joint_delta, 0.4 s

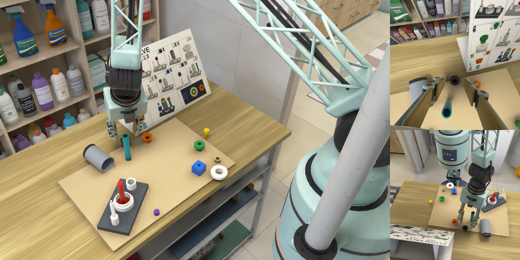R joints -24 48 124 -119 16 -18, 716 211 90, 34 -11 -93, -35 -94 -1, 62. Torso joints 284. Camera -122 676 946, 53 -52 -67, -68 -74 3

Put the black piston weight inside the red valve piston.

R492506502498521506500
